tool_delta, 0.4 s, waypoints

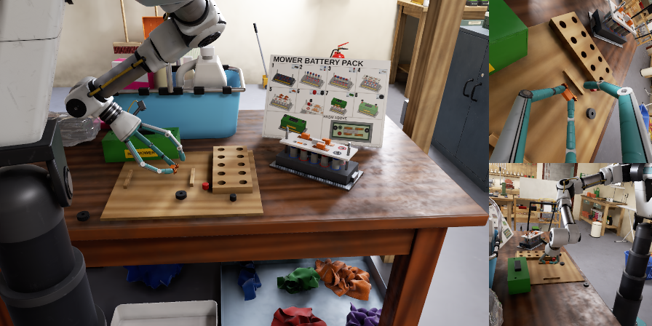R -206 539 986, 68 74 4, 33 -26 -91, 36, tips 0 -19 202, 33 19 199, -14 9 199. Base. Camera 596, 0 47 88, 100 0 0

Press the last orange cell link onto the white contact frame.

R581522540512481561485t500507498i500500500m508489496 B500500500
